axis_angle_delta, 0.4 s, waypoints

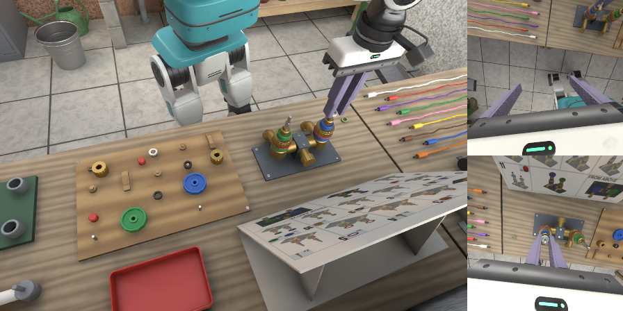R 567 -19 1002, 0 0 -100, -28 -96 0, 19. L 341 228 1179, 0 0 -100, 0 -100 0, 128. Base. Camera 771 -459 1429, -43 36 -83, 57 82 6

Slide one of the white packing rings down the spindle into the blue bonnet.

right position: 0.0 0.0 -1.8; gripper: 0.0
left position: 0.0 0.0 0.0
